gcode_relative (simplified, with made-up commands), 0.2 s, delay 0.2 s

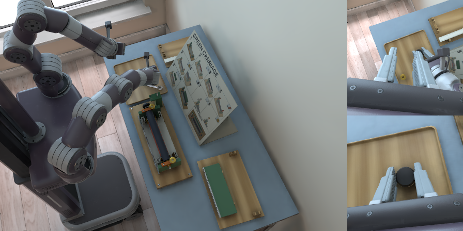R 451 289 24, -1 71 -71, 100 1 -1, 33. L 354 273 257, 29 53 -79, 86 -51 -2, 31. Base. Camera 266 -747 1474, 14 45 -88, 94 -34 -2

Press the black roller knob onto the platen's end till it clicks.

T1 G91 G1 X-0.5 Y0.6 Z32.6 A0.0 B0.0 C0.0 S0.3
